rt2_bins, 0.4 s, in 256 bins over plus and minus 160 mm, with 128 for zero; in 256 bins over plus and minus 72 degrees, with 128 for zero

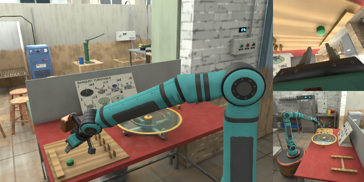R 480 561 88, 54 41 -74, -62 79 -2, 47. Camera -443 540 626, 91 -29 -30, -31 -95 -3

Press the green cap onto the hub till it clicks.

0 125 133 122 129 128 131 146
